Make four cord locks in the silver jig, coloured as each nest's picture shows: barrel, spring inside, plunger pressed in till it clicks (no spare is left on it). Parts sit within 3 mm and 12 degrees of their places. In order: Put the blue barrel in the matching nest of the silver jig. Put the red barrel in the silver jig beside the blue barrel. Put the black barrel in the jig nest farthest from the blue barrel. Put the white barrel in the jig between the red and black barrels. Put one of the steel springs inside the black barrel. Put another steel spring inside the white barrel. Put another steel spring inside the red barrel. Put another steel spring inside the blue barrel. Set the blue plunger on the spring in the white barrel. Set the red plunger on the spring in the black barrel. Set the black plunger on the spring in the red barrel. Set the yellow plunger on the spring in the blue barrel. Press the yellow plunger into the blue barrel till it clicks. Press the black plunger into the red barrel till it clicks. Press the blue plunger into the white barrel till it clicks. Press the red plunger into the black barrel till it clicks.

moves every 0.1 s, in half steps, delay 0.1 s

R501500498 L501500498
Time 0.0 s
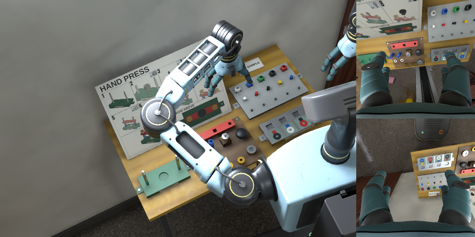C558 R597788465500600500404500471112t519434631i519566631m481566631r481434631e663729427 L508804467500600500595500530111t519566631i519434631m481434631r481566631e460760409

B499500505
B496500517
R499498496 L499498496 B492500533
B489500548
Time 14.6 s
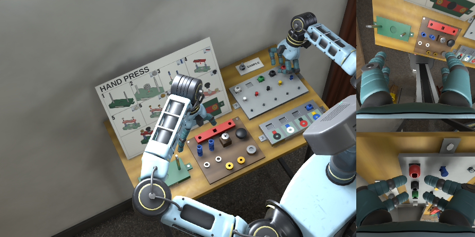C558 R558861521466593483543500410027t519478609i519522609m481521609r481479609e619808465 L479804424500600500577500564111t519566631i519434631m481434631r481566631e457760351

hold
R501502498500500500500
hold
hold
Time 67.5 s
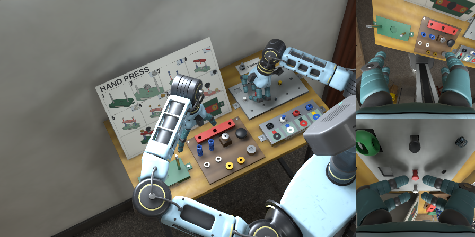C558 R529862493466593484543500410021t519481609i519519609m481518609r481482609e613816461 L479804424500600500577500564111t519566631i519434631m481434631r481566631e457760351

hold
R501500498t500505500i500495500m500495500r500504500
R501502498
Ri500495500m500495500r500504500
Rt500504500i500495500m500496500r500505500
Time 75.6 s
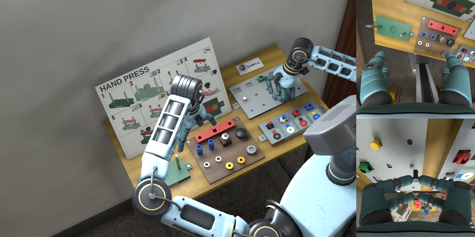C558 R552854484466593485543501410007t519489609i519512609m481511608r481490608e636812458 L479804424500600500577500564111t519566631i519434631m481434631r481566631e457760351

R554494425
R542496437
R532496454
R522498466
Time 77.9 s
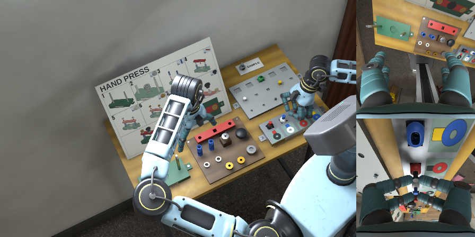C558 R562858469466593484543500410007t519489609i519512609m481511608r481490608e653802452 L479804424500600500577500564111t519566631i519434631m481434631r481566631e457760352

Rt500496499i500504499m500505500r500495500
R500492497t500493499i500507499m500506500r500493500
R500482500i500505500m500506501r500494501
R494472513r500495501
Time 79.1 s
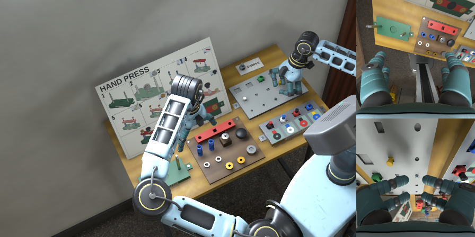C558 R556855492466593483543499410021t519481609i519519609m481518608r481482609e638810458 L479804424500600500577500564111t519566631i519434631m481434631r481566631e457760352

R482532555
R492534529
R497530513
R500518503
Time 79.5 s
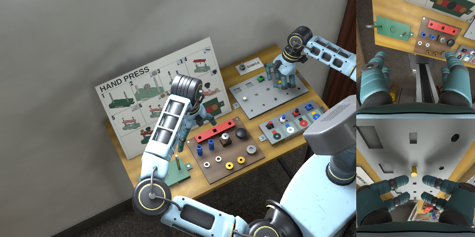C558 R552861504466593483543499410021t519481609i519519609m481518608r481482609e628812461 L479804424500600500577500564111t519566631i519434631m481434631r481566631e457760351

hold
hold
hold
R501500498t500505500i500495500m500496500r500504500
hold
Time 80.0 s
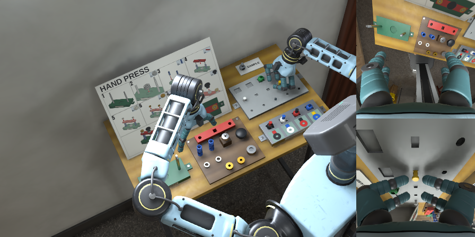C558 R552863504466593484543500410021t519481609i519519609m481518608r481482609e627812461 L479804424500600500577500564111t519566631i519434631m481434631r481566631e457760351

Rt500505500r500505500
R500500497t500504500i500495500m500496500r500505500
Rt500501500i500499500m500499500r500501500
Rt500501499i500497499m500498499r500502499
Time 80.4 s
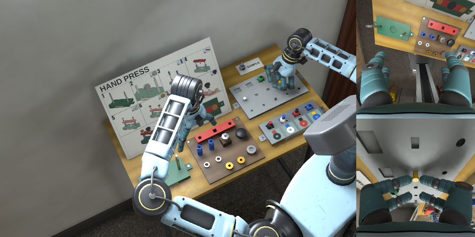C558 R552863504466593484543500410012t519486609i519514609m481514608r481486609e627812461 L479804424500600500577500564111t519566631i519434631m481434631r481566631e457760351

R500496497t500501499
R501492498t500502499m500498499r500502499
R501488498
R502482497
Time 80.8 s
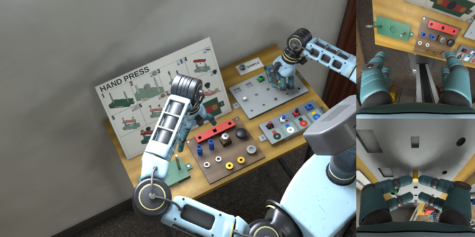C558 R552863504466593484543500410008t519488608i519512609m481512608r481488608e627812461 L479804424500600500577500564111t519566631i519434631m481434631r481566631e457760351

R506472489i500498499
R513464480
R528464461e541494489
R543470442
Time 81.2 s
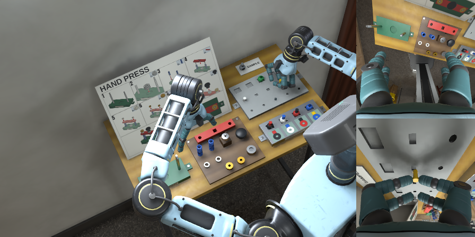C558 R553859503466593484543500410008t519488608i519512609m481511607r481489608e630811461 L479804424500600500577500564111t519566631i519434631m481434631r481566631e457760351

R558478423
R568486411
R570490408
R566492412
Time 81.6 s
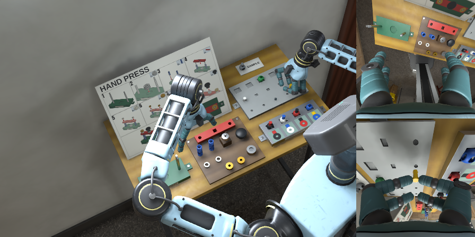C558 R562855492466593485542501409008t519488608i519512609m481511607r481489608e644807456 L479804424500600500577500564111t519566631i519434631m481434631r481566631e457760351

R555494424
R544496438
R532496454
R522496466
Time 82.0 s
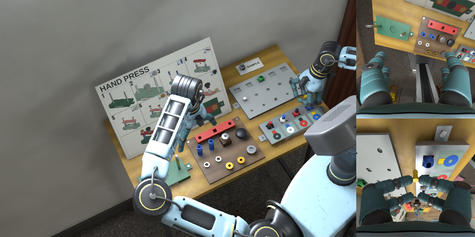C558 R572854479466593485543501410008t519488608i519512609m481511607r481489608e658791452 L479804424500600500577500564111t519566631i519434631m481434631r481566631e457760352

hold
R506498489
hold
hold
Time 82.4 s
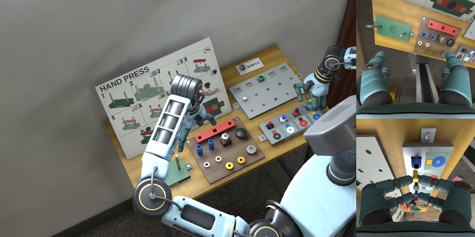C558 R574853475466593485543500410008t519488608i519512609m481511607r481489608e659777454 L479804424500600500577500564111t519566631i519434631m481434631r481566631e457760352

hold
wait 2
R502498497
hold
hold
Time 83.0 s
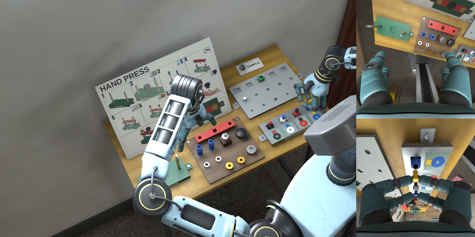C558 R574853475466593484543500410008t519488608i519512609m481511607r481489608e659777454 L479804424500600500577500564111t519566631i519434631m481434631r481566631e457760352

hold
R504504495
R504510495
R504514495
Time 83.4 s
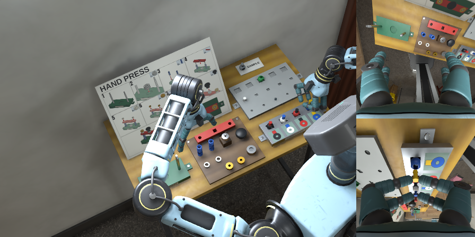C558 R575854474466593484543500410008t519488608i519512609m481511607r481489608e659776454 L479804424500600500577500564111t519566631i519434631m481434631r481566631e457760352

R502514497
R502512497
R502510497
R502508497
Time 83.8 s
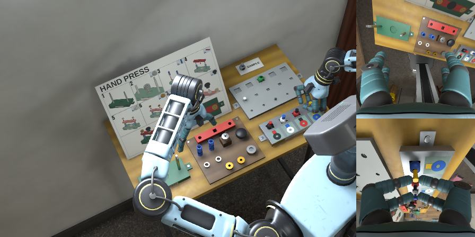C558 R575857474466593484543500410008t519488608i519512609m481511607r481489608e660781453 L479804424500600500577500564111t519566631i519434631m481434631r481566631e457760352

R501506498
hold
hold
R501498496
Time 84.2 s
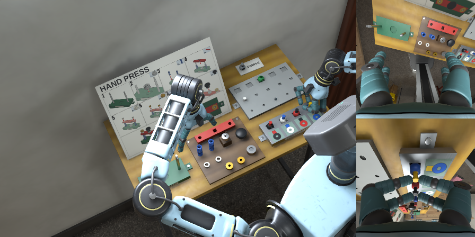C558 R575858475466593484543500410008t519488608i519512609m481511607r481489608e660783452 L479804424500600500577500564111t519566631i519434631m481434631r481566631e457760352

R501498496
hold
hold
Ri500499499
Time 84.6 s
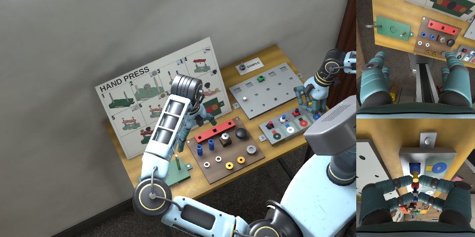C558 R575858474466593484543500410008t519488608i519512609m481511607r481489608e660784452 L479804424500600500577500564111t519566631i519434631m481434631r481566631e457760352

R502500497t500500499i500501500
Rt500498500i500502500m500502500r500498500
Rt500497500i500503500m500503500r500497500
R500492497
R500484497
